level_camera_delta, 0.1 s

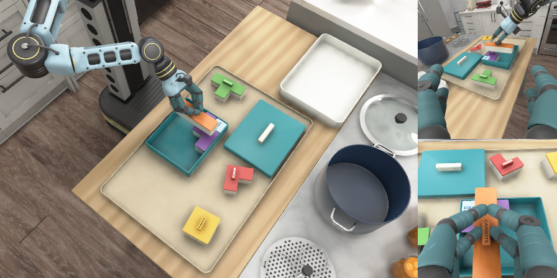R -28 918 578, 55 73 -42, -61 1 -79, 0, tips 19 -6 130, 19 7 131, -19 10 131, -19 -14 131. L 66 815 971, -10 27 -96, -98 15 14, 112, tips 19 66 131, 19 -66 131, -19 -66 131, -19 66 131. Base. Camera 1065, 1 89 46, 100 -2 0

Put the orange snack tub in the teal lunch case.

R458502439499499500501t500501500i500497499m500494498r500506498 L500500500500500500500
